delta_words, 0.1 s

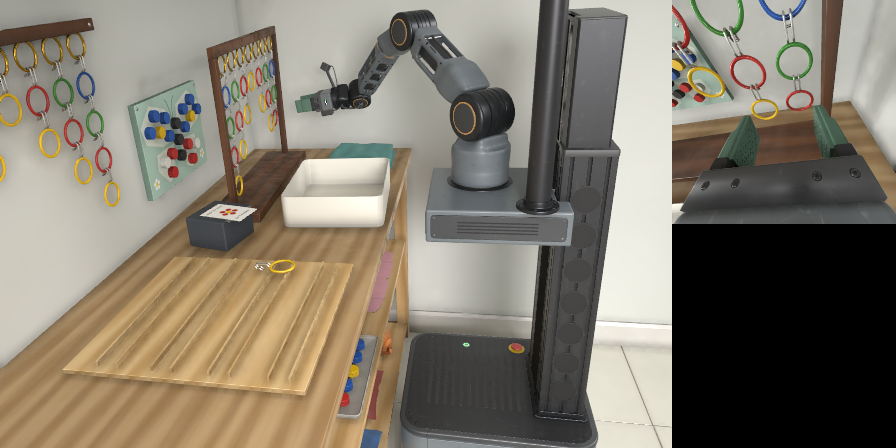R -133 373 1814, -98 14 15, 16 3 99, 67. Base. Camera 580, -3 40 91, 100 7 0

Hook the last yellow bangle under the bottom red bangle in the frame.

R right 23 up 27 near 43 tipnear 2 ccw 2 tipright 7 B500500500
